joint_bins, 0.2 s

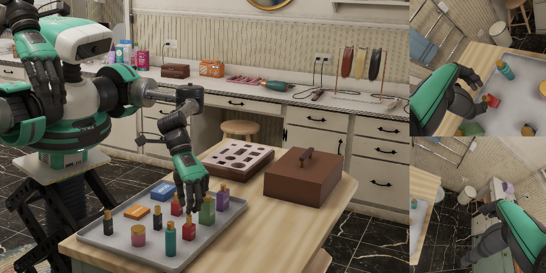R joints 134 62 -70 90 -98 111 -145, 464 -355 430, 0 0 -100, 98 -21 0, 96, tips 15 -12 123, 21 106 124, 4 106 125, -13 107 122, -28 104 102. L joints 100 12 -87 75 63 -67 48, 617 -75 104, 1 0 -100, -94 34 -1, 31, tips 15 -24 124, 24 -70 125, 6 -70 125, -10 -40 66, -21 -39 60. Torso joints 210. Base. Camera 1370 -953 691, -59 74 -32, 78 63 1

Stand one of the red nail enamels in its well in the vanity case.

127 128 128 128 128 128 128 255 128 128 128 128 128 128 128 128 128 128 128 128 128 128 128 146 128 102 128 148 144 135 83 128 128 128 128 128 128 128 128 128 128 128 128 128 128 128 129 128 128 128
